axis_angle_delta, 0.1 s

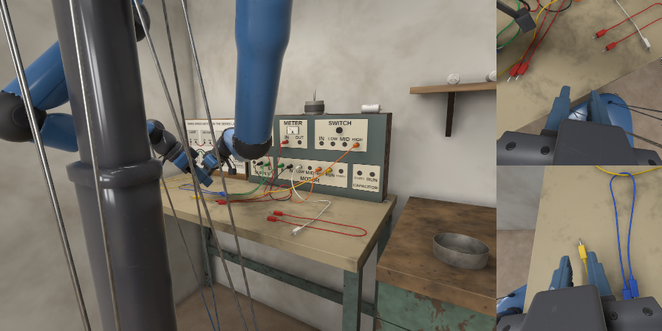R 372 301 93, -13 66 -74, 98 18 0, 24. L 235 133 141, 54 -38 -75, -58 -81 0, 27. Base. Camera -365 -493 373, 78 59 -22, 60 -80 -5

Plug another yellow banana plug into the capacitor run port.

right position: 0.1 0.9 -2.8; rotation: 0.07 -0.89 0.46 0.4
left position: 0.0 0.0 0.0
base: 0.0 0.0 0.0
